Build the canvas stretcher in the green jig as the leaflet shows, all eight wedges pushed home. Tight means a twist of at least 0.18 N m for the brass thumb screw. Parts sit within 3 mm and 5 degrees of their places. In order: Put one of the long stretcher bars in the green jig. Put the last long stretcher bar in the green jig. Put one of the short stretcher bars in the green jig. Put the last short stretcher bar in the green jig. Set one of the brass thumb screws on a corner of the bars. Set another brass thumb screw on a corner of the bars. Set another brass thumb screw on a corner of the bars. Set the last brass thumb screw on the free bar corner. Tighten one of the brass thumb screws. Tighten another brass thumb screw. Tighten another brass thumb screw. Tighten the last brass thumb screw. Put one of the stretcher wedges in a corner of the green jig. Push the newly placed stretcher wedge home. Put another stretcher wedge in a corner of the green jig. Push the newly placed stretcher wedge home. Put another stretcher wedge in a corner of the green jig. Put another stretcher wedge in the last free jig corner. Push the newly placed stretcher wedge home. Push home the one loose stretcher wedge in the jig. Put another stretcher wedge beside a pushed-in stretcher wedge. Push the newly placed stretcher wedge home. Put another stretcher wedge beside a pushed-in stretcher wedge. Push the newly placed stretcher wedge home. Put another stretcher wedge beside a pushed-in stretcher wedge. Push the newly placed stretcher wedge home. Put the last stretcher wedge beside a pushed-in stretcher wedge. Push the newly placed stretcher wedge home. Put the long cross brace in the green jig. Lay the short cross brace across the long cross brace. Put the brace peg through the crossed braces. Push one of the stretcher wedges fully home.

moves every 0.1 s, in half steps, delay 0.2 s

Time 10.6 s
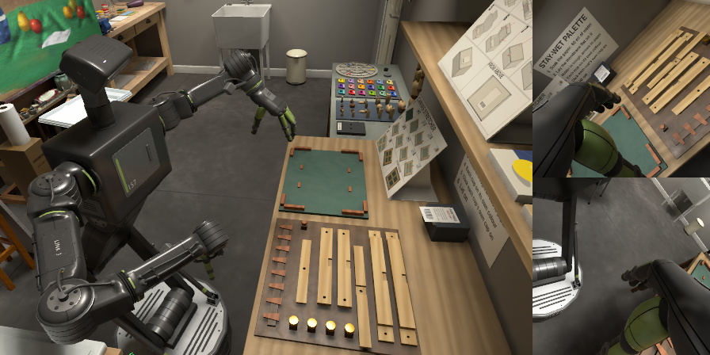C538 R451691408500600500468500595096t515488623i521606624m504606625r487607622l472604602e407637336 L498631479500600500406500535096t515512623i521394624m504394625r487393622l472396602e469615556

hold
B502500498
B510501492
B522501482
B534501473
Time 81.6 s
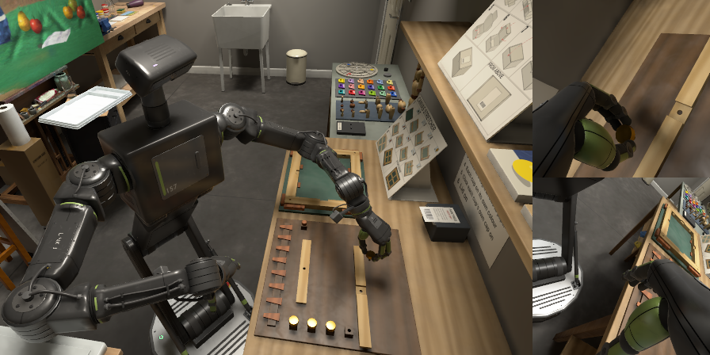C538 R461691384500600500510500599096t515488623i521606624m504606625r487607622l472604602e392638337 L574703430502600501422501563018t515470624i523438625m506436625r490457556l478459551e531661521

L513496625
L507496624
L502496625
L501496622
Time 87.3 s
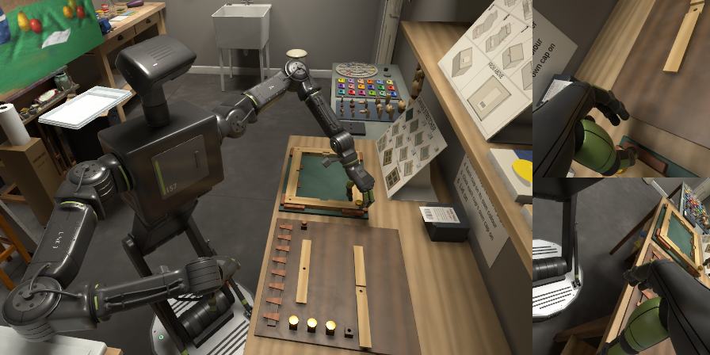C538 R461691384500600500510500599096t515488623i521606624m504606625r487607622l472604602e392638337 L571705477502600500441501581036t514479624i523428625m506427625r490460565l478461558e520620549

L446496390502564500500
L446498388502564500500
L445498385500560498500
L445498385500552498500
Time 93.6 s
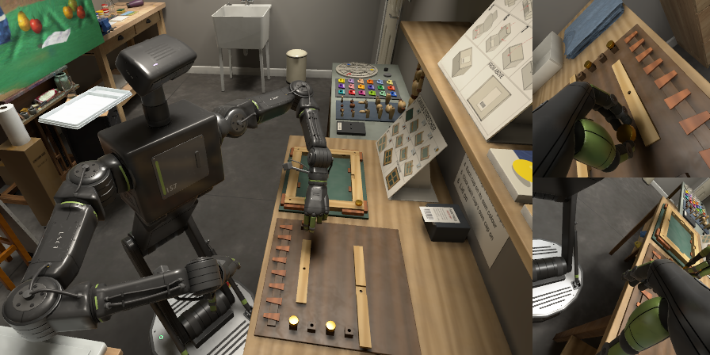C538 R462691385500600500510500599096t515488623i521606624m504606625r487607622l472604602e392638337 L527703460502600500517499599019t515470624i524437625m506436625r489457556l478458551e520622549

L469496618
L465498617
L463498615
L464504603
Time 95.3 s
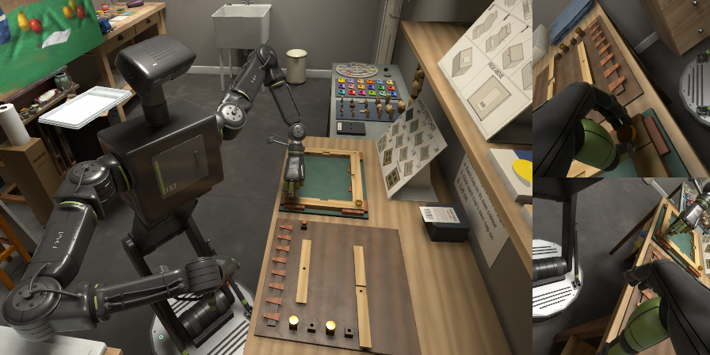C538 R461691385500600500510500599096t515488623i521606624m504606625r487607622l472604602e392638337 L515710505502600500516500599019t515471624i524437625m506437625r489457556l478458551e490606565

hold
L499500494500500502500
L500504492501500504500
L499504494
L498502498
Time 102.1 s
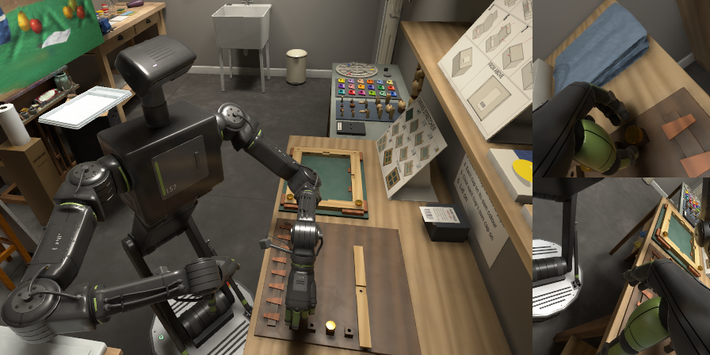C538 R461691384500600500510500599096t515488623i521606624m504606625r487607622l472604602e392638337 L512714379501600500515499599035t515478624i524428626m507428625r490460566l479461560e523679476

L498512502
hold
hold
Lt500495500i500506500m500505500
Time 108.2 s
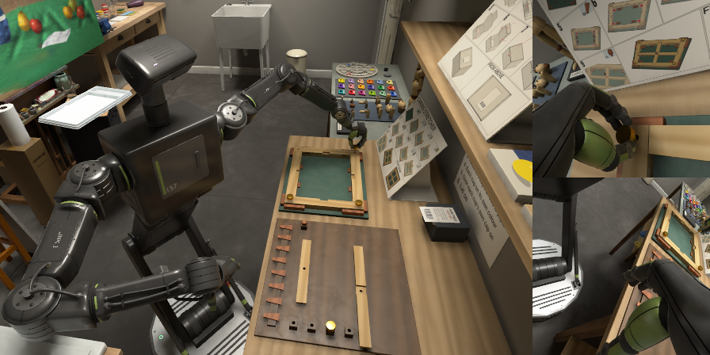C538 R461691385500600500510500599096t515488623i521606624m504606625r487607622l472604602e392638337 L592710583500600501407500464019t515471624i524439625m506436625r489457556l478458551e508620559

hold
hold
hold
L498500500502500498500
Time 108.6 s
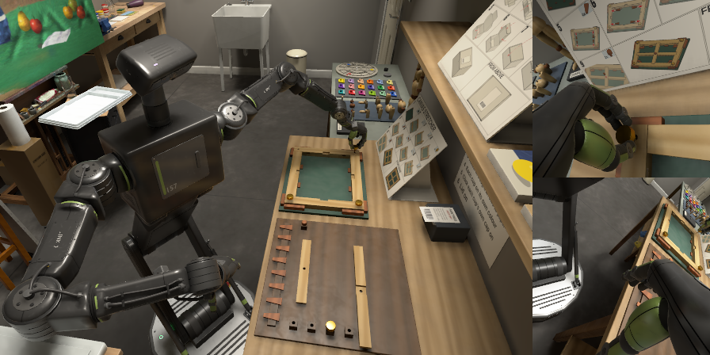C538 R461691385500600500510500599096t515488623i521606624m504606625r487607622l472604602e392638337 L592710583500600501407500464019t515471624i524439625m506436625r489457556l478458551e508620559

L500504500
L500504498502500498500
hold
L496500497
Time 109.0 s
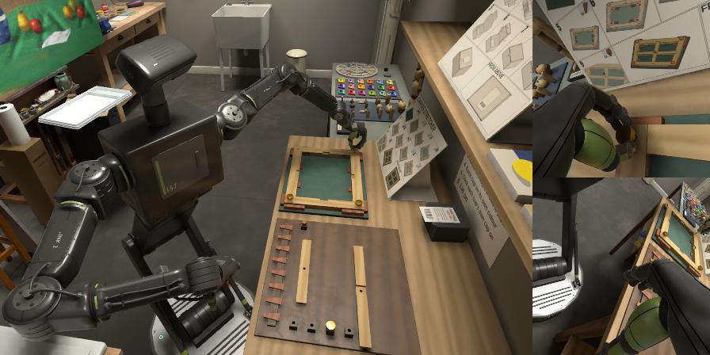C538 R462691385500600500510500599096t515488623i521606624m504606625r487607622l472604602e392638337 L592711583500600503407501464019t515471624i524439625m506436625r489457556l478458551e509620559

L496502499
L496502499
L498502500
hold
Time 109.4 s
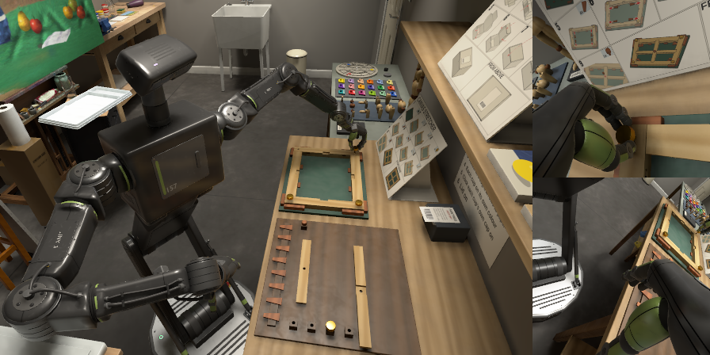C538 R461691385500600500510500599096t515488623i521606624m504606625r487607622l472604602e392638337 L592712583501600503407502464019t515471624i524439625m506436625r489457556l478458551e509620558

hold
hold
L496500497
L498504498
L498508498
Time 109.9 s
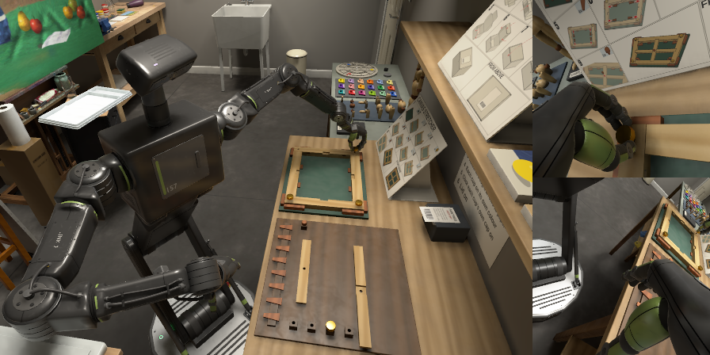C538 R462691385500600500510500599096t515488623i521606624m504606625r487607622l472604602e392638337 L592712583501600503407502464019t515471624i524439625m506436625r489457556l478458551e509621558

L498506500
L496504499
L496502499
L496500499
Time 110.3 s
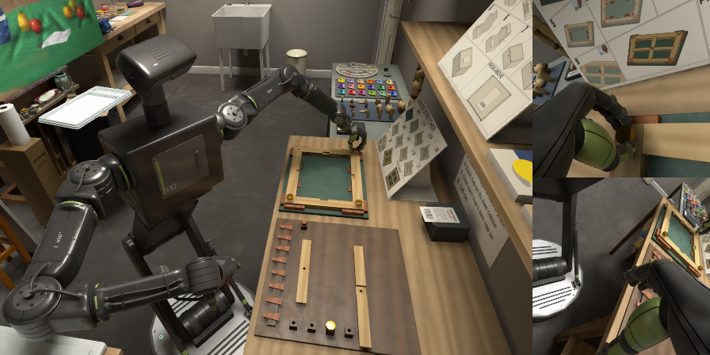C538 R462691385500600500510500599096t515488623i521606624m504606625r487607622l472604602e392638337 L592715583501600503407502464019t515471624i524439625m506436625r489457556l478458551e510622558

Lt502485496i499507498m500508497
Lt502483496i499508498
Lt503482494i498509497m500510496
Lt502485496i498507498m500508497
Lt500495499i499502499m500503499
Lt500501500i500499500m500499500
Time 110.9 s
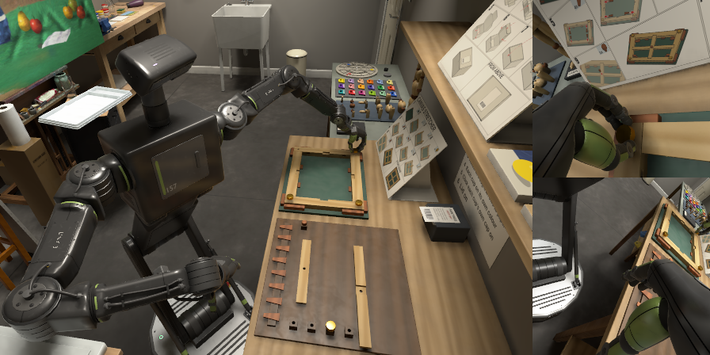C538 R461691384500600500510500599096t515488623i521606624m504606625r487607622l472604602e392638337 L592715583501600503407502464020t515471624i524438625m507435625r489457556l478458551e511622558

Lt500503500i500497500m500497500
Lt500505500i500495500m500495500
Lt500508500i500490500m500492500r500502504l500502504
Lt500505500m500495500r500501504l500501503
Li500495500r500502507l501502506
Lr500501504l501500503
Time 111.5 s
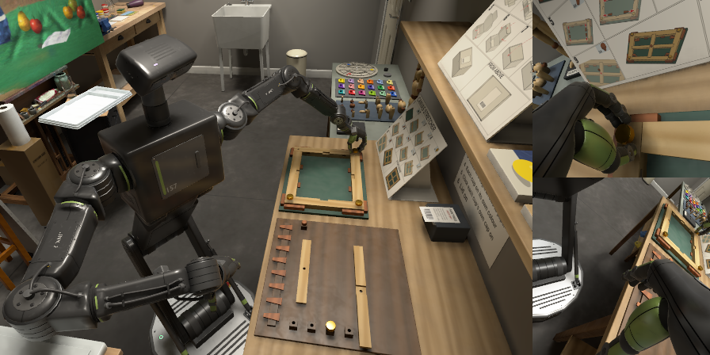C538 R462691385500600500510500600096t515488623i521606624m504606625r487607622l472604602e392638337 L592715583500600503407501464033t515478624i524430625m507428625r490458558l478459553e511622558

L498494498r500500503l500500503
L498494500r500500502l500500502
L496492499r500500502
L496486499r500500502
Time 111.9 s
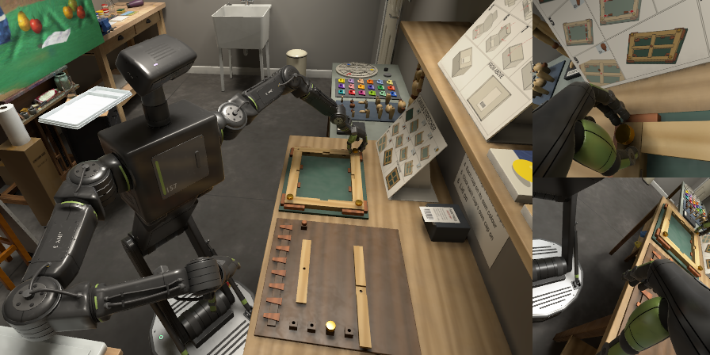C538 R461691385500600500510500599096t515488623i521606624m504606625r487607622l472604602e392638337 L592715583501600503407502464036t515479624i524427625m507427625r490459563l478460557e510622558

L498476498r500500502l501500501
L496468497
L496464489r500501501
L494466477l500501501
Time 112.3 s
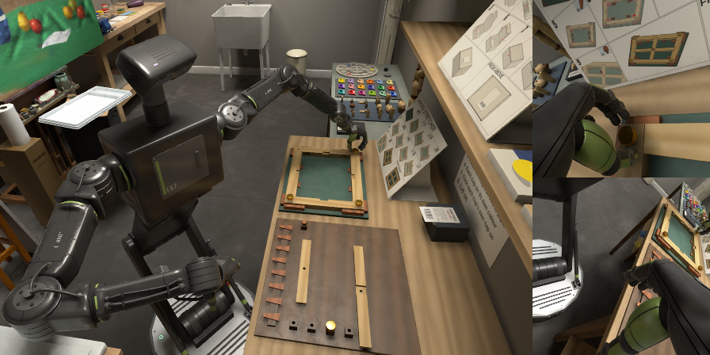C538 R462691385500600500510500599096t515488623i521606624m504606625r487607622l472604602e392638337 L592712583501600503407502464037t515479624i524427625m507427625r490459565l478460559e509620559

L490472455500502500500
L489482431500504500500
L485492408500506500500
L484496393498506500500
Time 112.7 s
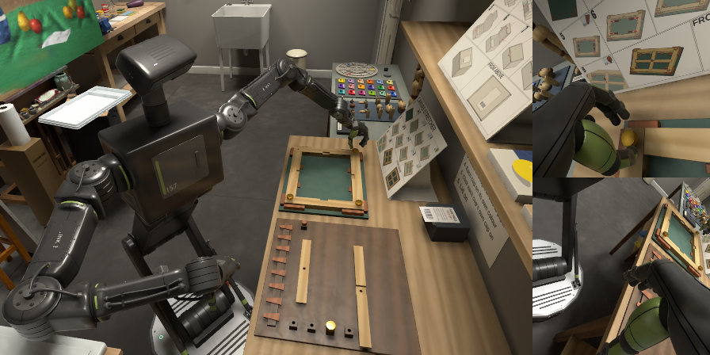C538 R461691385500600500510500599096t515488623i521606624m504606625r487607622l472604602e392638337 L591705576501600504406502465036t515479624i524427625m507427625r490460566l478461560e507613558

L484498385498506500500
L482498380500506500500
L483498379500508500500
L483498379500510500500
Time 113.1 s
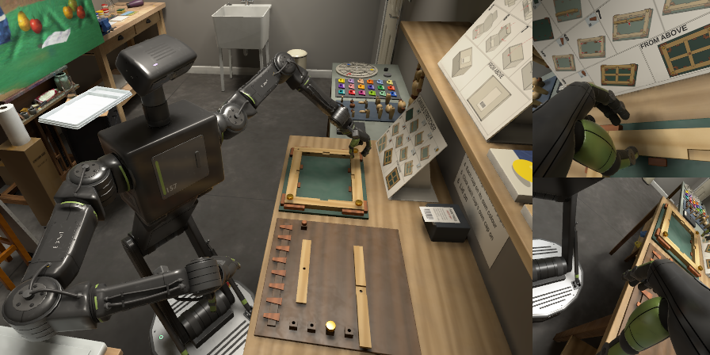C538 R461691384500600500510500599096t515488623i521606624m504606625r487607622l472604602e392638337 L589705553501600504405502469036t515479624i524427625m507427625r490460566l478461560e506612559

L481498378498510502500
L481498378498508502500
L479498378500508500500
L477498377500510500500
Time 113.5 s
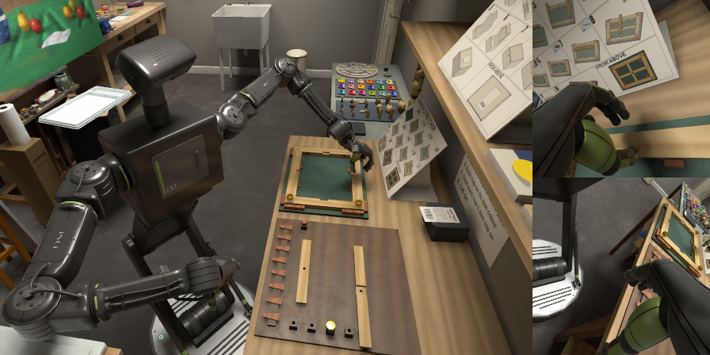C538 R462691384500600500510500599096t515488623i521606624m504606625r487607622l472604602e392638337 L585705526501600503403502475036t515479624i524427625m507427625r490460566l478461560e510617557

L475498379500510500500
L474498381500510500500
L472498381498510500500
L470498380498510502500
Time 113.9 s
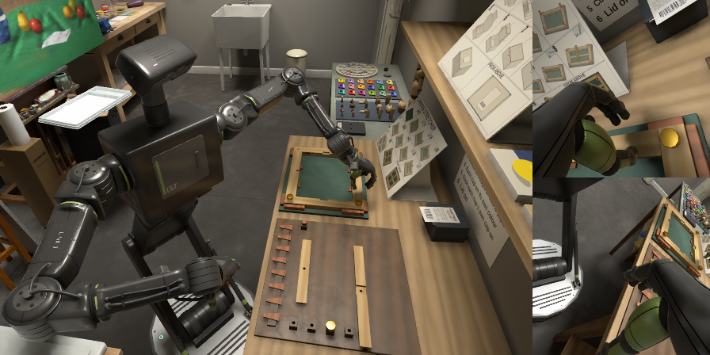C538 R462691384500600500510500599096t515488623i521606624m504606625r487607622l472604602e392638337 L581705500502600503402502482036t515479624i524427625m507427625r490460566l478461560e519627551

L468496382500510502500
L464496381500510500500e545552433
L462498383500510500500e543550425
L462498383500510500500
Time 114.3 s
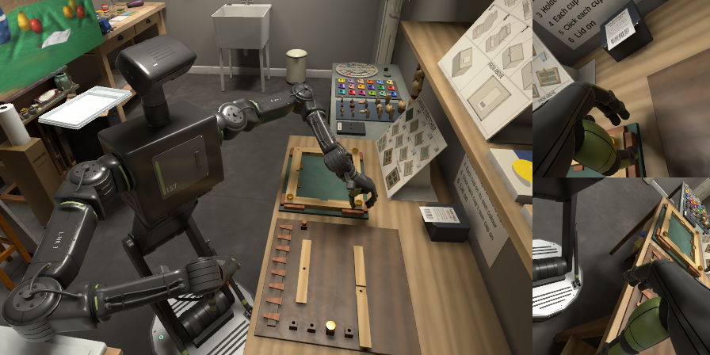C538 R462691384500600500510500600096t515488623i521606624m504606625r487607622l472604602e392638337 L575705474501600503401501489036t515479624i524427625m507427625r490460566l478461560e528639539

L459500384500510500500
L459498386498510500500
L455498385498510500500
L453496385500508500500
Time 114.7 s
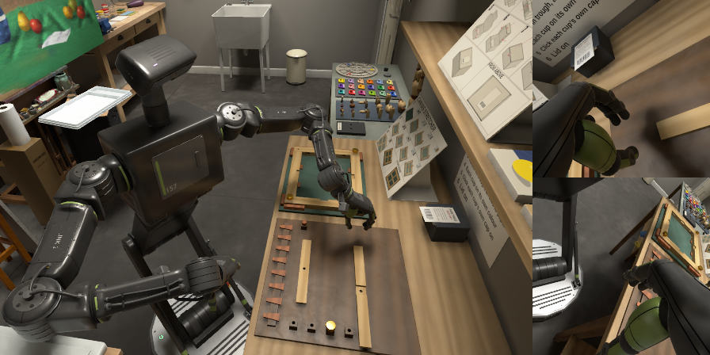C538 R462691384500600500510500599096t515488623i521606624m504606625r487607622l472604602e392638337 L567706448501600502400501496036t515479624i524427625m507427625r490460566l478461560e535650520

L451498387500508500500e511528390
L450498389498510500500e504518393
L450496389498510500500
L448498388500508500500
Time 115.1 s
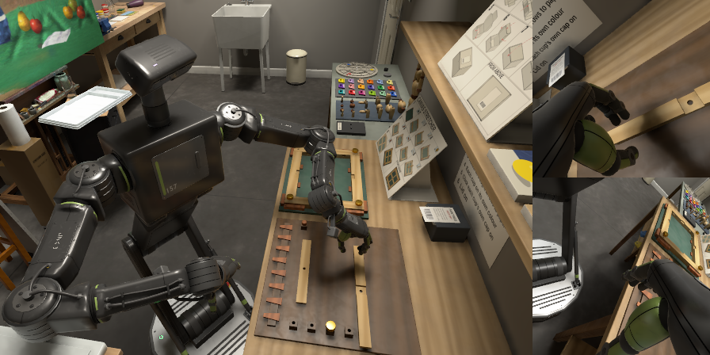C538 R461691384500600500510500599096t515488623i521606624m504606625r487607622l472604602e392638337 L557706423501600502400501503036t515479624i524427625m507427625r490460566l478461560e538657497

L450498389500508500500
L450498390498508500500
L453496395498508500500e469498398
L455498404498506500500e465492406
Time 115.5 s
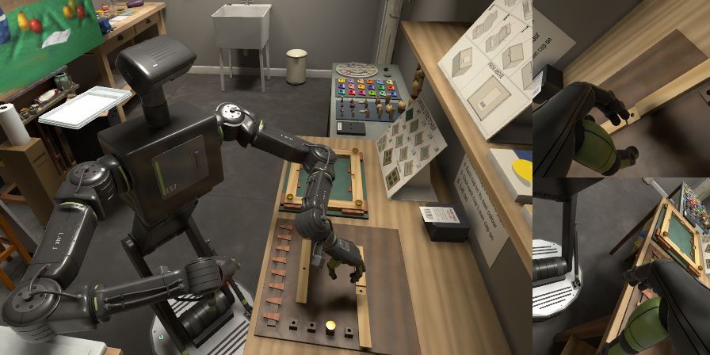C538 R461691384500600500510500599096t515488623i521606624m504606625r487607622l472604602e392637337 L547706399500600502400500509036t515479624i524427625m507427625r490460566l478461560e533660473

L463504419498504500500
L471514437500504500500
L483522460
L490526480498502500500
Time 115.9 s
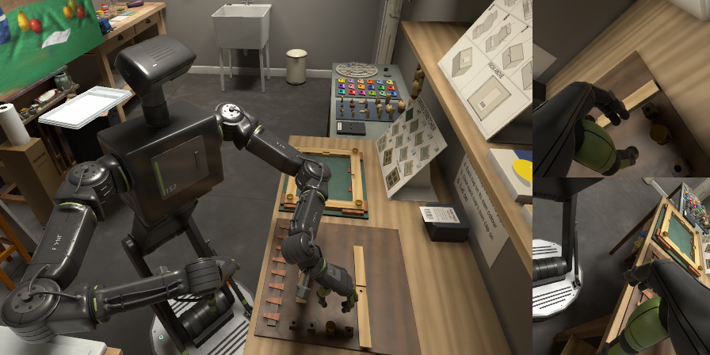C538 R461691384500600500510500599096t515488623i521606624m504606625r487607622l472604602e392637337 L538707379500600502401500513036t515479624i524427625m507427625r490460566l478461560e525660455

L495518495
hold
hold
hold
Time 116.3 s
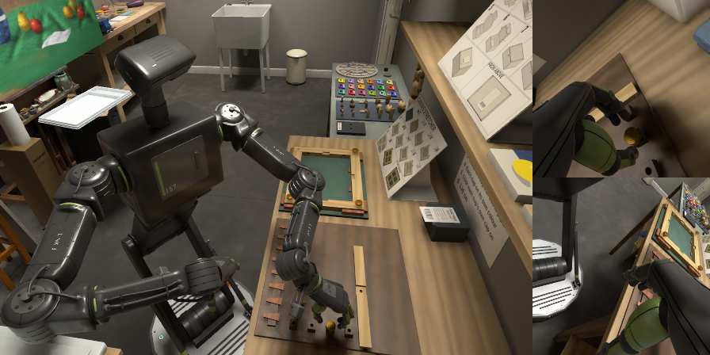C538 R461691384500600500510500599096t515488623i521606624m504606625r487607622l472604602e392637337 L536712374500600502401500514036t515479624i524427625m507427625r490460566l478461560e523661453

hold
hold
L501498506
hold
L501498504
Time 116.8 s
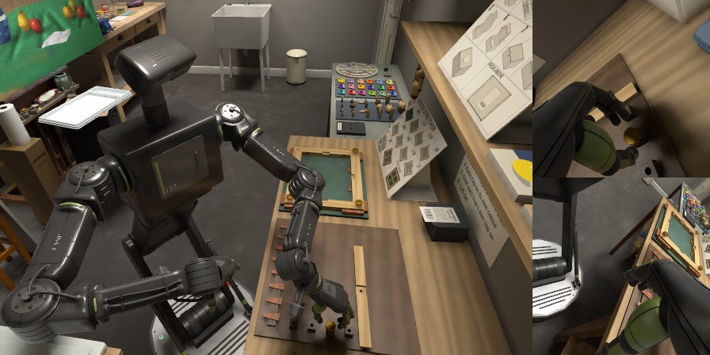C538 R461691384500600501510499599096t515488623i521606624m504606625r487607622l472604602e392637337 L536712374500600501401500514036t515479624i524427625m507427625r490460566l478461560e523661453

hold
hold
L501512504t500499500i500501500
L501524504t500495499i499503499m500502499r500500499l501500499
L499528504t500499500i500501500m500501500r501500500l501500500
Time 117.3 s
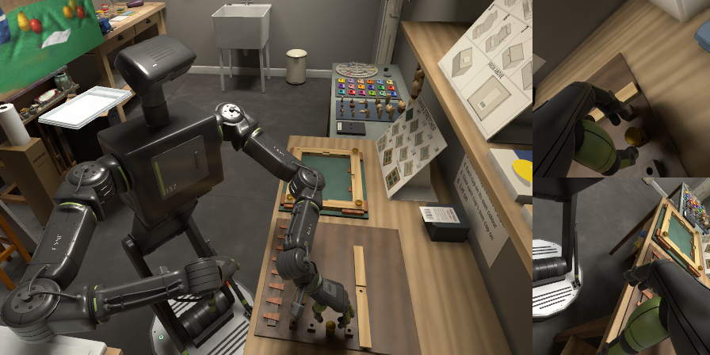C538 R461691384500600501510500599096t515488623i521606624m504606625r487607622l472604602e392637337 L536713375500600501401500514036t515479624i524427625m507427625r490460566l478461560e523662454

L500522502t500495500i500503500m500503500r500500499l501500499
L500514502t500502501i500500501m500500501r500499500l500500501
hold
Lt500503500i500499500
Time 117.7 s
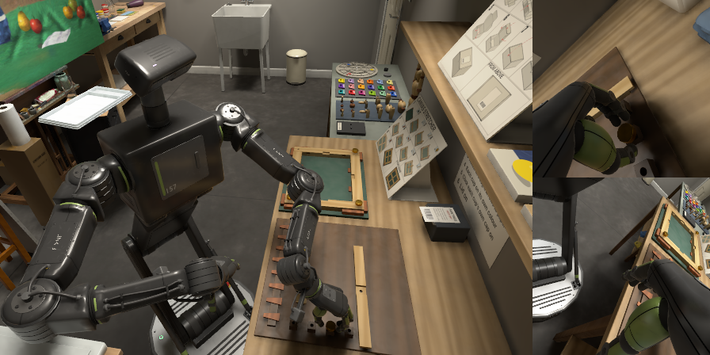C538 R461691384500600500510500599096t515488623i521606624m504606625r487607622l472604602e392637337 L536718375500600501401500514030t515475624i524430625m507430625r490460566l479461559e522664454

hold
Lt500494500i500506500m500506500r500501500
Lt500495500
Lt500495500i500506500m500506500
Lt500495500i500505500m500505500
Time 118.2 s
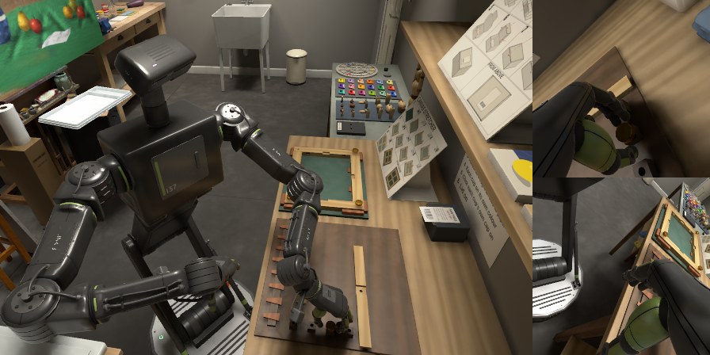C538 R461691384500600500510500599096t515488623i521606624m504606625r487607622l472604602e392637337 L536718375500600501401500514028t515475625i524432626m507432626r490460566l479461560e522664454

Lm500501500
Lt500494498i499504498m499504498l500500499
Lt501487495i499507497m499507496r500500497l501500497
Lt502483494i499509497m499509496
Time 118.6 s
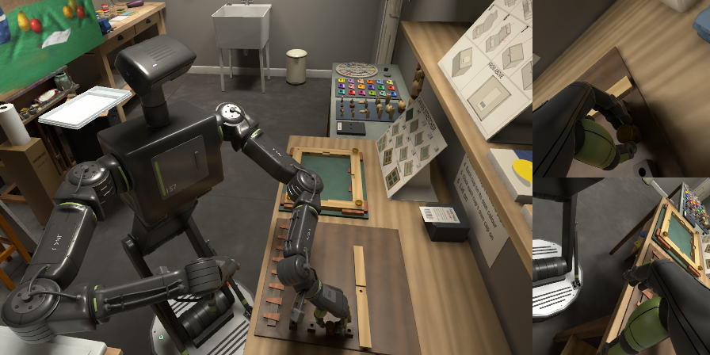C538 R461691384500600500510500599096t515488623i521606624m504606625r487607622l472604602e392637337 L536718375500600501401500514022t515472625i524436626m507435626r490460566l479461560e522664454

L500496502t502482494i499509497m500509496r500500497l501499497
L500488502t502482495r500500497l501499497
L500480502i498510497m500509497r500500497
L500472502r500500497l500500498
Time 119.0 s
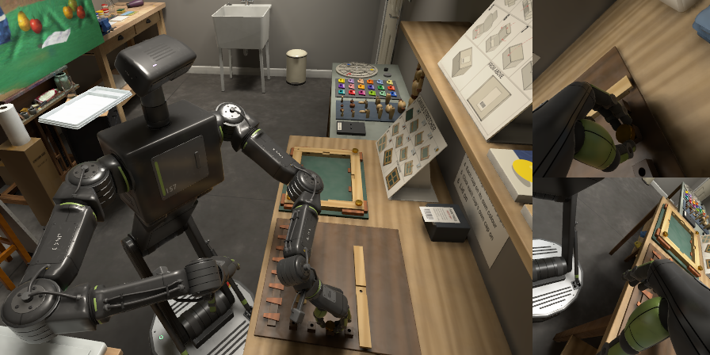C538 R461691384500600501510499599096t515488623i521606624m504606625r487607622l472604602e392637337 L536718375500600501401500514019t515470624i524437625m506436625r490460563l479461557e522664454

L499466504i498509497r500500497l500500498e509482498
L500450508e515476505
L504440519r500499498l500499498e520476512
L514454554e532486543
